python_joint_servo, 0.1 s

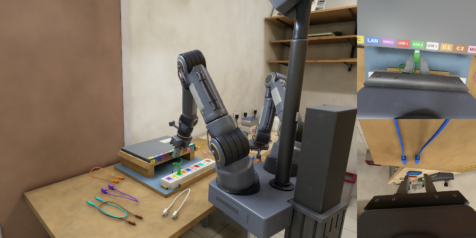R joints 16 43 -4 141 -149 71 -11, 386 -371 72, 58 -56 -59, 69 72 0, 38. L joints -15 33 -6 119 -68 26 83, 470 168 109, 36 9 -93, 25 -97 0, 15. Torso joints 585. Base. Camera -485 773 543, 82 -53 -21, -54 -84 2
right.servo_j([0.277, 0.744, -0.071, 2.470, -2.606, 1.241, -0.184])
right.gripper.move(0.038)
left.servo_j([-0.266, 0.574, -0.101, 2.069, -1.192, 0.461, 1.454])
left.gripper.move(0.015)
torso.move(0.585)
base.move(0.000, 0.000, 0.000)

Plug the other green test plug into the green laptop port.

right.servo_j([0.275, 0.745, -0.070, 2.469, -2.603, 1.241, -0.185])
left.servo_j([-0.258, 0.580, -0.099, 2.051, -1.184, 0.463, 1.438])
left.gripper.move(0.000)
